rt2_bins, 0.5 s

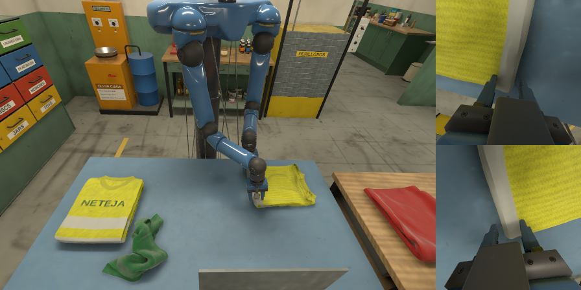R 532 -120 845, 8 12 -99, 53 84 14, 48. L 360 -18 845, 8 12 -99, -53 -84 -14, 48. Base. Camera 901 -652 1690, -61 46 -65, 57 82 5

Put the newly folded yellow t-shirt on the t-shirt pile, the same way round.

0 128 128 125 128 128 128 125 128 128 124 128 128 128 124 128 128 128
